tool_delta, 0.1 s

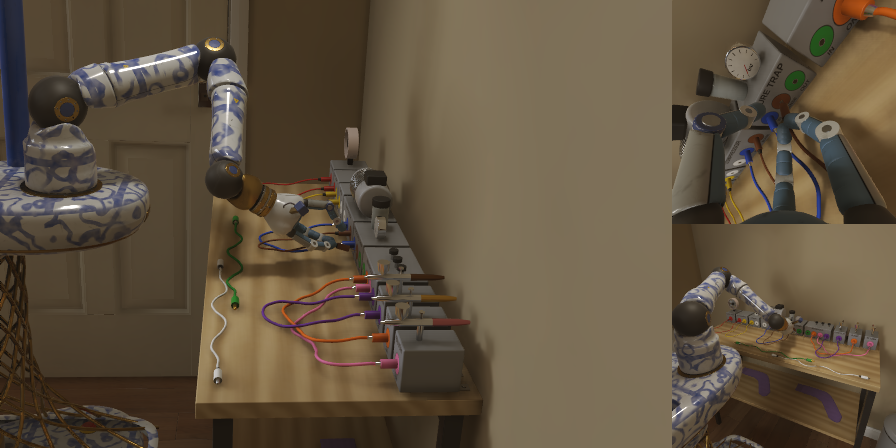R 27 598 1507, 84 51 17, -50 86 -8, 17, tips 0 -32 147, 6 5 146, -8 5 147. Base. Camera 660, 2 35 94, 100 -6 0

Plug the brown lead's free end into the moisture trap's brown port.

R498500503500500500485t500501500i489499494m508497497 B500500500
